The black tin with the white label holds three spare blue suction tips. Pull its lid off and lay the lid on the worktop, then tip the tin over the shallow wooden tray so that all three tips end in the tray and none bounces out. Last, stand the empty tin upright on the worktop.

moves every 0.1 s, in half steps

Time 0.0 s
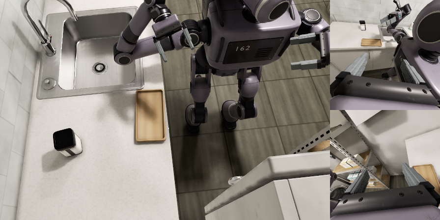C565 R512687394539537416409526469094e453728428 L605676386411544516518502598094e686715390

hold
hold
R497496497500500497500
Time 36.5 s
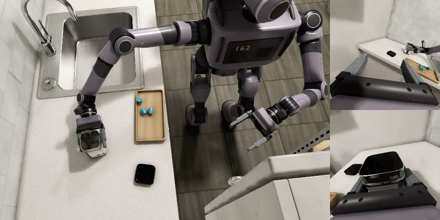C565 R429747325523517404403500476078e458693415 L567723328415511448448495585094e664753393

hold
R500504500500500497516
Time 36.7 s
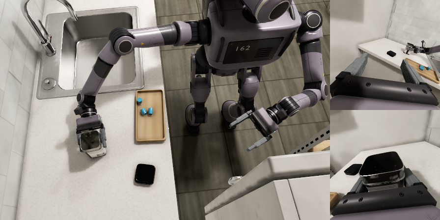C565 R429748325523517404403500476078e458693415 L567723328415511448448495585094e664753393

R500502500
hold
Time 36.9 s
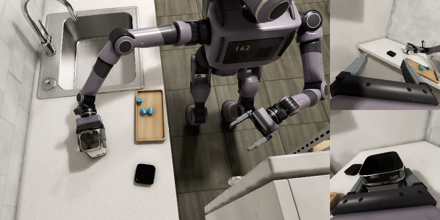C565 R429747325523517404403500476078e458693415 L567723328415511448448495585094e664753393

R501500501
hold
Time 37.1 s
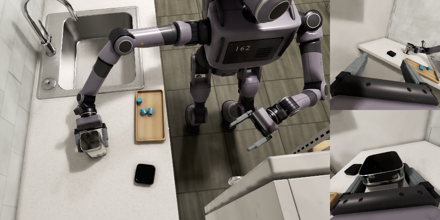C565 R429748325523518404403500476093e458693415 L567723328415511448448495585094e664753393

R499498501
R498494509
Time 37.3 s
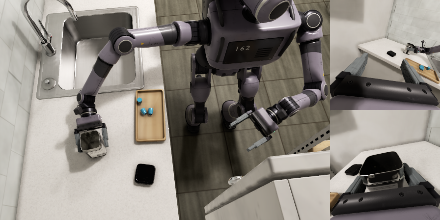C565 R429747326523517404403501476094e458693415 L567723328415511448448495585094e664753393

R495490523
R491480546500498500500
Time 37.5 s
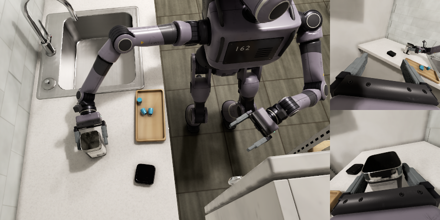C565 R428746329523517404403501476094e458691416 L567723328415511448448495585094e664753393

R486470563500494500500
R484456574500486500500
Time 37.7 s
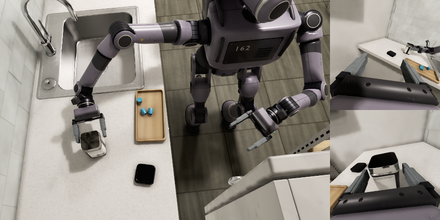C565 R427742336526517405404501474094e459688418 L567723328415511448448495585094e664753393

R487446577500478500500
R491440573500472500500
